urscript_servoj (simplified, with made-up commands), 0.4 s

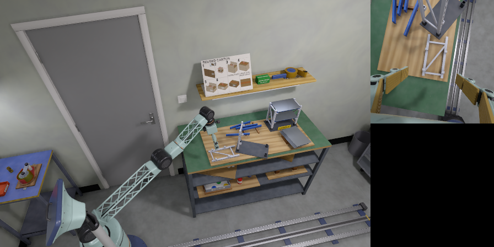R joints 5 -78 14 -4 -107 25, -1088 109 204, -16 7 -98, 51 86 -2, 153. Torso joints 22. Base. Camera -72 997 1678, -46 -57 -68, -73 68 -8
servoj([0.0791, -1.3549, 0.2479, -0.0614, -1.8642, 0.4364])
rq_move(34)
set_torso([0.022])
set_base([0.000, 0.000, 0.0000])

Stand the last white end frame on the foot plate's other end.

servoj([0.0844, -1.3943, 0.2276, -0.0457, -1.8489, 0.4381])
